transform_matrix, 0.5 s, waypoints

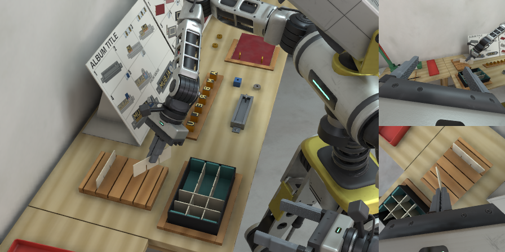R 459 -171 101, 45 17 -88, 36 -93 1, 2. L 356 286 357, 67 -73 -14, -74 -62 -28, 110. Base. Camera 687 748 1051, -25 -71 -66, -95 31 4
right matrix: 0.815 0.362 0.452 0.459 0.319 -0.932 0.171 -0.171 0.483 0.005 -0.875 0.101; gripper: 0.002
left matrix: -0.116 -0.737 0.666 0.356 -0.290 -0.617 -0.732 0.286 0.950 -0.278 -0.142 0.357; gripper: 0.110
base: 0.000 0.000 0.000

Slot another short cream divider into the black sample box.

right matrix: 0.849 -0.250 0.465 0.367 -0.219 -0.968 -0.122 -0.138 0.481 0.002 -0.877 0.098; gripper: 0.000
left matrix: -0.116 -0.736 0.666 0.356 -0.290 -0.617 -0.732 0.286 0.950 -0.278 -0.142 0.357
